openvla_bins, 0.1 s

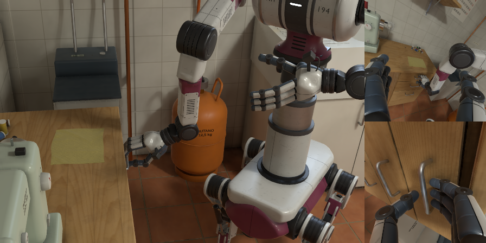R -185 127 1572, -86 47 21, -51 -71 -48, 20, tips 0 -21 145, 23 16 147, 0 16 147, -23 17 147. L 196 -106 1153, -95 -5 29, 23 -78 59, 126, tips 0 76 145, 23 -74 147, 0 -74 147, -23 -74 147. Camera 984, 3 -86 -51

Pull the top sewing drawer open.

126 129 129 128 128 128 22 128 129 128 128 127 128 128 127 128 128 127 128 128 128 128 128 128 128 255 128 128 128 128 128 128 128 128 128 128 128 128
